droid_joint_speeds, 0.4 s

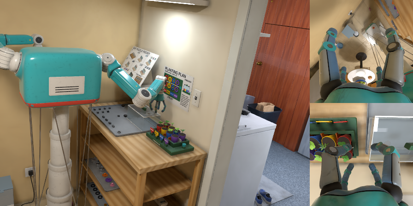R joints -50 29 66 108 59 -104 -6, -59 -661 185, -1 0 -100, 71 -71 0, 62, tips 0 -38 123, 38 0 123, 0 38 123, -38 0 123. L joints 92 34 -71 97 -83 92 -8, 414 51 366, 0 0 -100, 0 -100 0, 126, tips 0 73 123, 73 0 123, 0 -73 123, -73 0 123. Torso joints 668. Base. Camera -1593 418 872, 78 -54 -32, -53 -84 12

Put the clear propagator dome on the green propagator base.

[0.15, 0.46, -0.42, 0.12, 0.14, 0.05, 0.75, 0.50, 0.000, 0.000, 0.000, 0.000, 0.000, 0.000, 0.000, 0.000, 0.000, 0.000, 0.000, 0.000, 0.00, 0.00, 0.00, 0.00, 0.00, 0.00, 0.00, 0.00, 0.000, 0.000, 0.000, 0.000, 0.000, 0.000, 0.000, 0.000, 0.000, 0.000, 0.000, 0.000, 0.000, 0.000, 0.000, 0.000]
